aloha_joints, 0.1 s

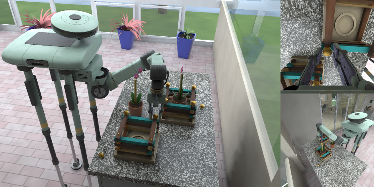R joints -17 120 71 89 59 107 5, 603 -277 160, 0 0 -100, -100 -4 0, 31. Torso joints 610. Base. Camera 678 -1199 967, -13 80 -59, 99 16 0
[-0.289, 2.090, 1.237, 1.556, 1.025, 1.867, 0.093, 0.26, 0.610, 0.000, 0.000, 0.000]

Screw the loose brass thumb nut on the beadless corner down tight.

[-0.295, 2.104, 1.244, 1.559, 1.016, 1.855, -0.373, 0.26, 0.610, 0.000, 0.000, 0.000]
